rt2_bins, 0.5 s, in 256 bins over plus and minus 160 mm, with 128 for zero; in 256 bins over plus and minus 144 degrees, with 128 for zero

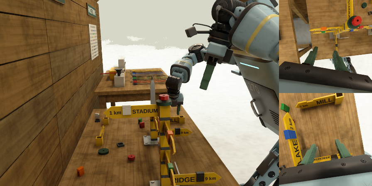R 422 -396 141, 1 -35 -94, -100 -1 0, 58. L 429 296 455, 28 -9 -96, -30 -95 1, 47. Base. Camera 639 1032 610, -2 -97 -23, -100 3 -4

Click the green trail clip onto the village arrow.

0 115 87 110 122 128 128 120 128 128 128 128 128 128 147 128 128 128
